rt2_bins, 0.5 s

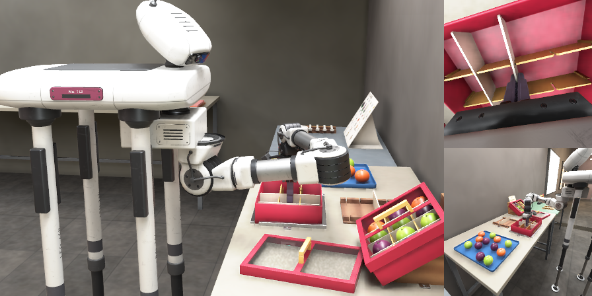R 485 283 892, 0 0 -100, 3 100 0, 2. Base. Camera 493 -1426 1481, -13 96 -24, 99 13 -1

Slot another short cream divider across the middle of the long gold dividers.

0 128 128 125 129 129 128 185 128 128 128
